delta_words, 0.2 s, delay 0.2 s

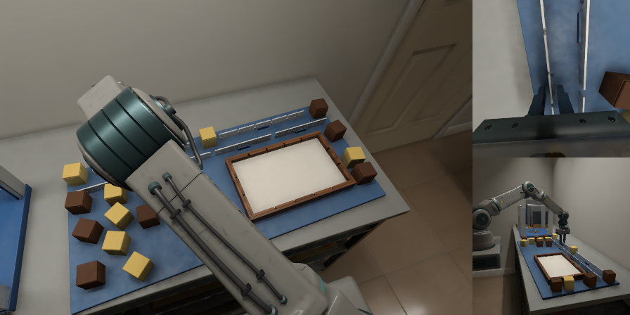R -266 659 461, 0 100 0, 35 0 -94, 20. Base. Camera 696, 1 82 57, 100 -1 0

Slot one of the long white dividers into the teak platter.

R down 1 tipaway 0 close 20 B500500500
